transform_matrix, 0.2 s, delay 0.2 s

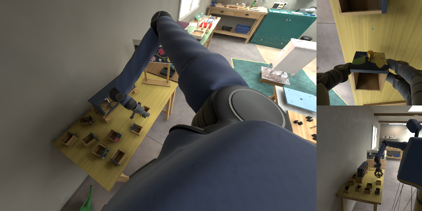R 557 -311 100, 10 -37 -92, 97 26 0, 65, tips 0 -44 176, 15 43 178, -15 43 178. Base. Camera 111 -59 864, 43 -42 -80, -70 -71 0
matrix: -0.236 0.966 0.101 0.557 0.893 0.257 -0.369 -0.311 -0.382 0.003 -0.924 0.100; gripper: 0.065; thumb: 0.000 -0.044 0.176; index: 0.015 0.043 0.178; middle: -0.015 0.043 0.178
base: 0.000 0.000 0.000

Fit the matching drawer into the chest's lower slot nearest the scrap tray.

matrix: -0.449 0.872 0.194 0.590 0.806 0.489 -0.335 -0.339 -0.386 0.006 -0.922 0.130; gripper: 0.050; thumb: 0.000 -0.030 0.173; index: 0.015 0.032 0.176; middle: -0.015 0.031 0.176
